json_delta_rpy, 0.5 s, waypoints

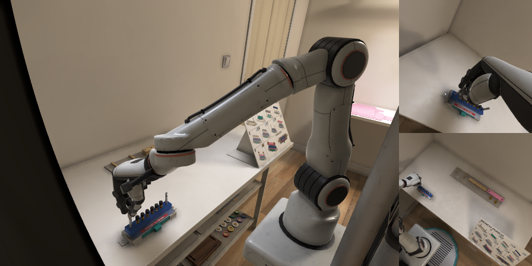R 454 397 919, 8 0 -100, 100 0 8, 2, tips 21 54 176, 34 76 178, 9 79 178, -14 61 79, -31 60 72. Base. Camera -19 693 1406, 57 -71 -41, -76 -65 7

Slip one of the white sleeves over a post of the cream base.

{"arm": {"position": {"x": 0.5, "y": 0.1, "z": -7.7}, "grip": 0.00, "thumb": {"thumb_x": -1.1, "thumb_y": 9.7, "thumb_z": -2.9}, "index": {"index_x": -1.3, "index_y": -1.8, "index_z": -0.6}, "middle": {"middle_x": -0.3, "middle_y": -7.1, "middle_z": -3.1}, "ring": {"ring_x": -0.4, "ring_y": -0.3, "ring_z": 0.1}, "little": {"little_x": 0.8, "little_y": -0.3, "little_z": 0.8}}, "base": {"forward": 0.0, "left": -0.1, "turn_left": 0.0}}
